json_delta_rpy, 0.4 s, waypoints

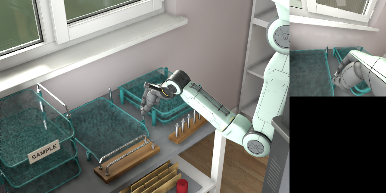R 492 313 101, 9 42 -90, 98 -21 0, 1, tips 20 42 148, 21 70 150, 8 54 76, -13 51 67. Base. Camera -743 680 1032, 79 -24 -56, -31 -95 -3

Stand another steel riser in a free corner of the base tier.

{"arm": {"position": {"x": -0.4, "y": 0.0, "z": -4.2}, "grip": 0.00, "thumb": {"thumb_x": 1.1, "thumb_y": 9.3, "thumb_z": -2.9}, "index": {"index_x": 2.0, "index_y": -7.9, "index_z": -2.8}, "middle": {"middle_x": -0.1, "middle_y": -0.9, "middle_z": 0.5}, "ring": {"ring_x": 0.0, "ring_y": -0.8, "ring_z": 0.5}}, "base": {"forward": -0.1, "left": 0.0, "turn_left": 0.0}}
